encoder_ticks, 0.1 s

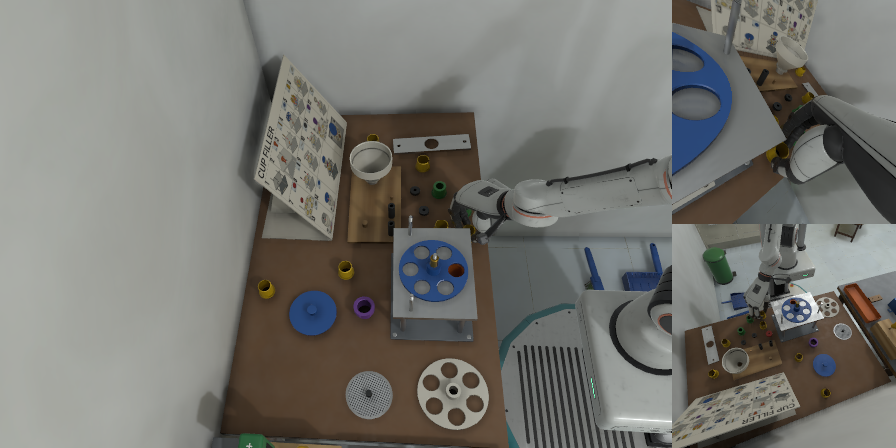R joints 32 -3 142 -67 17 77, 429 -264 40, 0 0 -100, 58 -81 0, 26, tips 21 43 176, 34 90 178, 9 91 177, -14 57 87, -30 57 78. Torso joints 376. Base. Camera 596 445 1173, 13 -53 -84, -99 -8 -10
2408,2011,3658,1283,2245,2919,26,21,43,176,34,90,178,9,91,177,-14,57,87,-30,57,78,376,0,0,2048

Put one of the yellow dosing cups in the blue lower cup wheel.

2410,2008,3659,1294,2246,2907,11,22,53,174,33,84,177,9,87,176,-14,58,83,-30,58,75,376,0,0,2048
